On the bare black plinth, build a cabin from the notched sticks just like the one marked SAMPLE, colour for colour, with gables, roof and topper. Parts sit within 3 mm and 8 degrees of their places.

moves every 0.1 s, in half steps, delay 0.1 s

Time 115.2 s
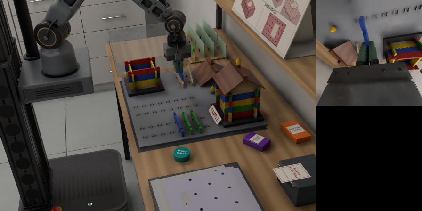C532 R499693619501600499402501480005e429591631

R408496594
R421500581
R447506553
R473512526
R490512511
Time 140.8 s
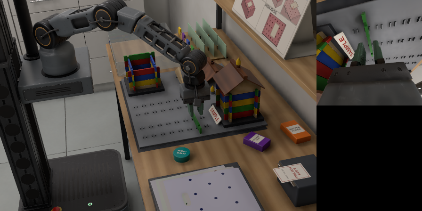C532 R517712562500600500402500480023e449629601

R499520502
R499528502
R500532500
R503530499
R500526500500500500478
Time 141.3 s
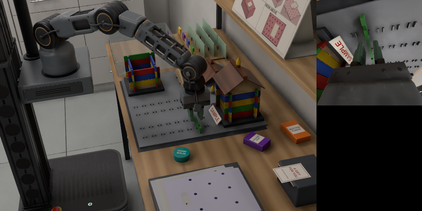C532 R517719562499600500402499480023e450633600

R500516500
R500508500
R500502500
hold
hold
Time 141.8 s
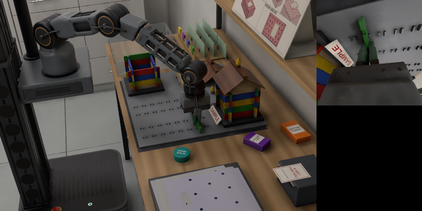C532 R517721562500600500402500480006e450634600

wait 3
R500494500
R500482500
R498458504500502500500
R494432508500506500500
R480410526500518500500
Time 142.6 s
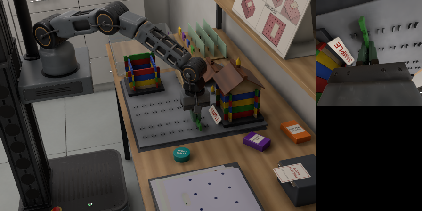C532 R517715563500600500402500481005e449628601

R465400545500532500500
R451404567502546501500
R438418583502558501500
R430444590502564501500
R429470592502566501500
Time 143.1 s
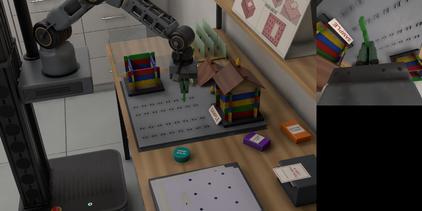C532 R505691579501600499402501520005e435600613

R432490591502566501500
R432498591502564501500
R430500590502564501500
R430500590502564501500
R432502591502566501500
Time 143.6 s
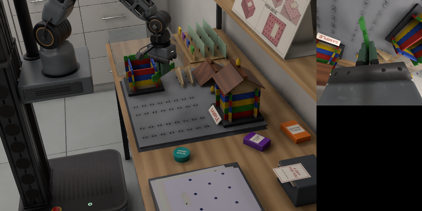C532 R487689603501600499430501572005e420586626

R433502589502564501500
R439502581502558501500
R449502566502548501500
R466506543502532501500
R482508525502518501500
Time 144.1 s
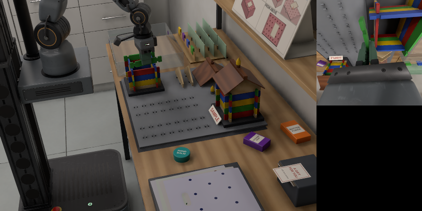C532 R471689624500600499474501597005e409581633

R494508511502508501500
R498508504
R500506500
hold
hold
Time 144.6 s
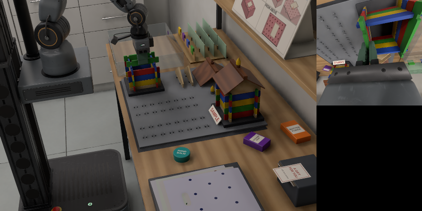C532 R470691626500600500479500598005e410581634

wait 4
R500504500
R500508500500502500500
R498510499
R499510497
R501510498
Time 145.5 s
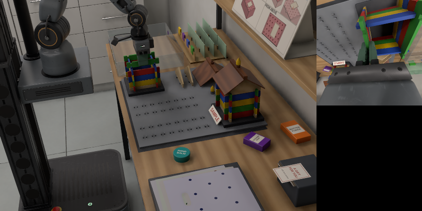C532 R470692626500600500480500598005e411582633

R502510501
R499510502
R500510500
R500508500
R500506500
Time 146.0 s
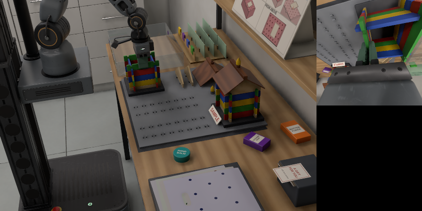C532 R470695626500600500480500598005e413582633

hold
R500502500
hold
hold
R500502500500500500517
hold
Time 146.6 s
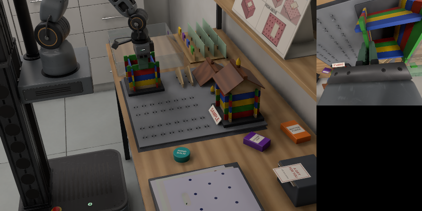C532 R470696626500600500480500598005e414582633

hold
hold
hold
hold
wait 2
R500490500
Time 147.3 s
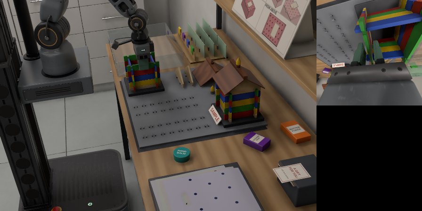C532 R470696626500600500480500598022e414583633

R502478501
R507464504500492500500
R514460507500482500500
R527470514500464500500
R542486520500448500500
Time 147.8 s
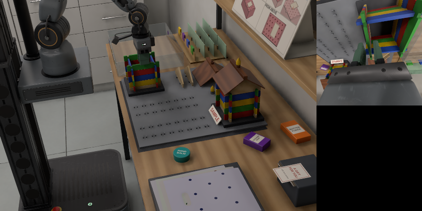C532 R472688627500600500471500596022e410581634

R550498524500438500500
R553500528500432500500
R553500528500430500500
R555500529500430500500
R555502529501430498500
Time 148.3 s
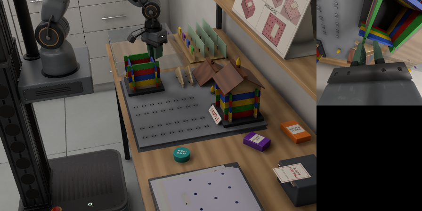C532 R486688634499600500422500562022e420585636

R553506528501430498500
R553522528500430500500
R553540528500432500500
R549554523501438498500
R539556521501448498500
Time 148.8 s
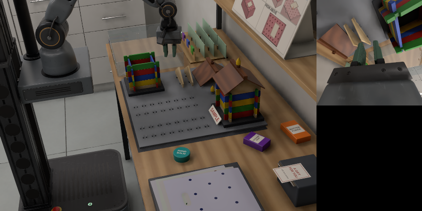C532 R500694641499600500400499502022e434594639

R527542514499466497500
R514526507498482499500
R504512502
R500510500
R500506500501500498500
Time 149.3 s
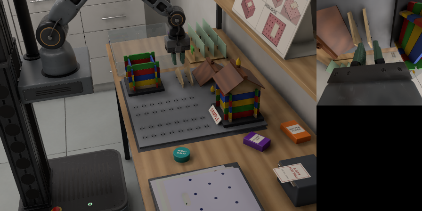C532 R505702644500600500402499480022e439599640

hold
R501500498
hold
hold
hold
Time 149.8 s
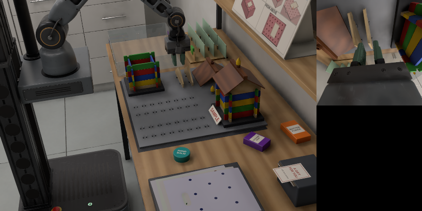C532 R505703643500600500402500480022e439599640

R500512500
R500528500
R500542500
R501548498
R501546498
